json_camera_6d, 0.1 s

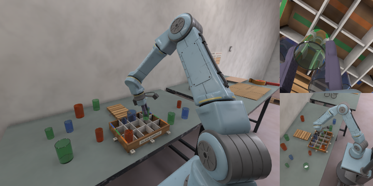R 32 109 718, 33 90 28, -19 35 -92, 38. Base. Camera 476, 1 -94 -35
{"arm": {"position": [0.032, 0.109, 0.718], "rotation": [0.925, -0.251, -0.285, -0.188, 0.348, -0.918], "gripper": 0.038}, "base": [0.000, 0.000, 0.000]}

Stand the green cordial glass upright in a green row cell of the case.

{"arm": {"position": [0.033, 0.123, 0.724], "rotation": [0.926, -0.251, -0.283, -0.188, 0.344, -0.920], "gripper": 0.001}, "base": [0.000, 0.000, 0.000]}
